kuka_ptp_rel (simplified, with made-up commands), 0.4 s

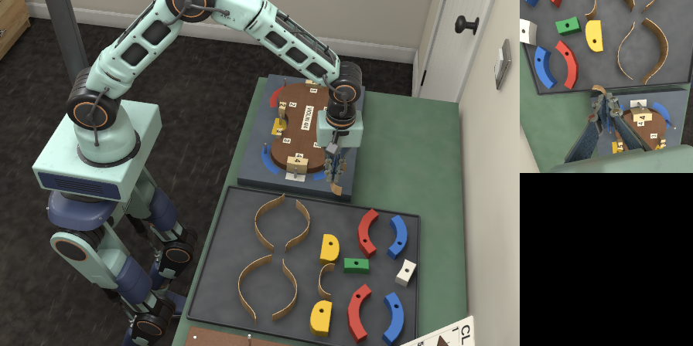R joints -10 36 -5 91 4 52 83, 566 60 128, 0 0 -100, -98 -18 0, 1. Torso joints 408. Base. Camera 578 -859 1150, -14 65 -75, 98 20 0

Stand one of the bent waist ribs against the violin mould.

PTP_REL {A1 -11.30, A2 1.34, A3 1.59, A4 -3.07, A5 -1.27, A6 1.60, A7 16.26}
GRIP(0.0)
